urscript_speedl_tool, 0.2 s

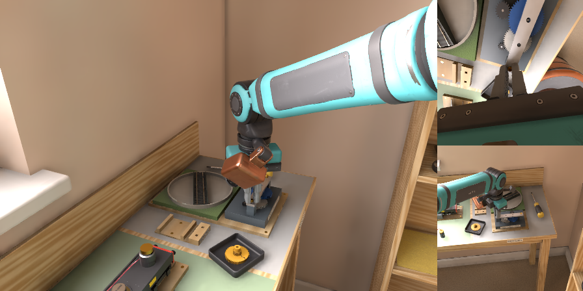R 71 419 639, 0 100 0, 99 0 13, 8. Camera 494, 0 42 91, 100 1 0

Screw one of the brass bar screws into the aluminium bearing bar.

speedl(in_tool([0.002, -0.004, 0.000, 0.00, 0.00, 1.98]), a=5)
rq_move(255)
